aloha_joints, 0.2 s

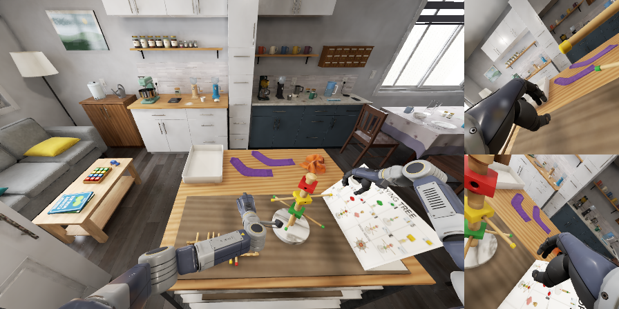R joints 67 70 -64 50 86 -65 -48, 571 -524 1183, 7 1 -100, 94 33 7, 34, tips 15 23 125, 24 71 125, 7 71 125, -10 40 66, -21 39 60. L joints -10 38 -70 61 -35 -71 96, 576 -73 1056, 53 6 -85, -84 -10 -53, 26, tips 15 -27 125, 24 -67 125, 6 -67 125, -10 -40 66, -21 -39 59. Torso joints 837. Base. Head 0 37. Camera 121 -3 1712, 79 0 -61, 0 -100 0
[-0.172, 0.669, -1.230, 1.059, -0.613, -1.232, 1.672, 0.27, 0.015, -0.027, 0.125, 0.024, -0.067, 0.125, 0.006, -0.067, 0.125, -0.010, -0.040, 0.066, -0.021, -0.039, 0.059, 1.172, 1.217, -1.119, 0.876, 1.508, -1.138, -0.833, 0.35, 0.015, 0.023, 0.125, 0.024, 0.071, 0.125, 0.007, 0.071, 0.125, -0.010, 0.040, 0.066, -0.021, 0.039, 0.060, 0.837, 0.000, 0.000, 0.000, 0.001, 0.650]

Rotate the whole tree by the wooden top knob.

[-0.172, 0.670, -1.229, 1.057, -0.613, -1.232, 1.671, 0.27, 0.015, -0.027, 0.125, 0.024, -0.067, 0.125, 0.006, -0.067, 0.125, -0.010, -0.040, 0.066, -0.021, -0.039, 0.059, 1.168, 1.305, -1.118, 0.956, 1.568, -1.262, -0.815, 0.41, 0.015, 0.019, 0.125, 0.024, 0.074, 0.125, 0.007, 0.074, 0.125, -0.010, 0.040, 0.066, -0.021, 0.039, 0.059, 0.837, 0.000, 0.000, 0.000, 0.002, 0.650]
